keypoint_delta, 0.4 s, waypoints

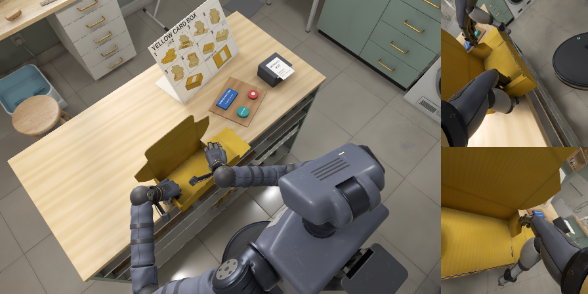R -48 1101 459, -4 99 12, -26 -12 96, 96, tips 15 -27 114, 21 120 116, 4 119 117, -12 121 113, -28 117 92. L -203 1145 326, -10 99 -8, -71 -13 -69, 3, tips 15 -40 122, 21 -58 124, 5 -59 124, -12 -59 121, -27 -58 109. Base. Camera 2025, -1 90 44, 100 1 0

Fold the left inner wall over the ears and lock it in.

R498489502503498496503503497t501495496i500506495m500504496r500506495l499505495 L491513494520504511514500505t505468482i499517493m500508497r500502500l500501500 B500500500
